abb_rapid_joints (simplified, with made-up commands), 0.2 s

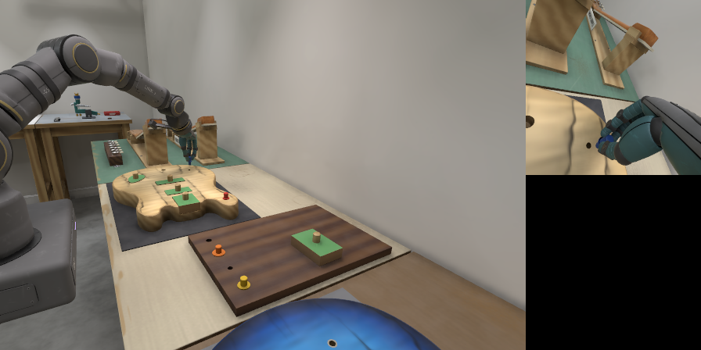R joints -47 52 -10 65 17 28 -12, 522 420 92, -1 0 -100, 74 67 -1, 5, tips 12 30 104, 20 46 105, 5 49 105. Torso joints 576. Base. Camera 230 -580 368, 48 82 -32, 86 -50 2
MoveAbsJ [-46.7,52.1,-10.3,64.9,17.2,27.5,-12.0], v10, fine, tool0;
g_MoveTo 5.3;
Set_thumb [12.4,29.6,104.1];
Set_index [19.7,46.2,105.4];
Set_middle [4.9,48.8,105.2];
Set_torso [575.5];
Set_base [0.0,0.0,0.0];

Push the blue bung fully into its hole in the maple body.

MoveAbsJ [-46.7,53.4,-9.9,64.8,17.2,25.9,-12.2], v60, fine, tool0;
g_MoveTo 0.0;
Set_thumb [13.2,36.0,102.1];
Set_index [19.1,43.3,104.3];
Set_middle [4.8,45.1,103.7];
Set_base [0.1,0.0,0.0];
